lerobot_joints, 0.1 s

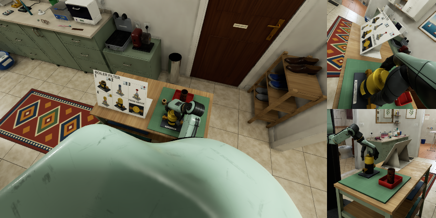R joints -21 -1 114 31 -91 -51, 426 252 1017, 1 0 -100, 20 98 0, 84, tips 20 4 149, 31 107 150, 8 108 150, -13 48 80. Torso joints 837. Camera 80 43 1800, 37 32 -87, 65 -76 0
{"j1.pos": -20.6, "j2.pos": -0.7, "j3.pos": 114.1, "j4.pos": 30.6, "j5.pos": -90.9, "j6.pos": -51.4, "grip.pos": 73, "thumb_x.pos": 19.6, "thumb_y.pos": 4.4, "thumb_z.pos": 148.8, "index_x.pos": 31.1, "index_y.pos": 107.4, "index_z.pos": 149.9, "middle_x.pos": 7.8, "middle_y.pos": 107.7, "middle_z.pos": 150.2, "ring_x.pos": -13.4, "ring_y.pos": 48.3, "ring_z.pos": 79.7, "t1.pos": 837.5}

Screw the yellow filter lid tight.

{"j1.pos": -19.2, "j2.pos": 4.8, "j3.pos": 107.9, "j4.pos": 36.6, "j5.pos": -100.8, "j6.pos": -66.7, "grip.pos": 73, "thumb_x.pos": 19.3, "thumb_y.pos": 3.8, "thumb_z.pos": 148.8, "index_x.pos": 31.1, "index_y.pos": 106.8, "index_z.pos": 149.9, "middle_x.pos": 7.8, "middle_y.pos": 107.6, "middle_z.pos": 150.2, "ring_x.pos": -13.4, "ring_y.pos": 48.3, "ring_z.pos": 79.8, "t1.pos": 837.5}
